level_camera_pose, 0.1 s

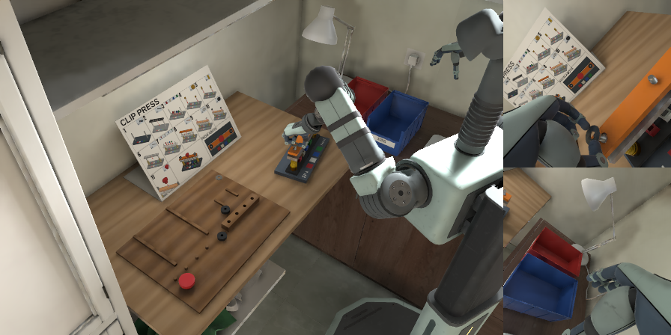R 630 774 1285, 0 100 0, -48 0 88, 81, tips 13 -10 103, 18 89 104, 3 90 105, -11 90 102. L 136 957 1117, 0 100 1, 90 0 -44, 10, tips 14 -23 90, 15 -53 92, 5 -37 57, -8 -35 50. Base. Camera 1091, 0 69 73, 100 0 0
R658693571500600500452500588081t500500500i500500500m500500500r500500500 L534739529500600501590500456010t500500500i500500500m500500500r500500500 B500500500

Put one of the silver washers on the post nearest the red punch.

L534740529500600501590500456008t500499499i500502499
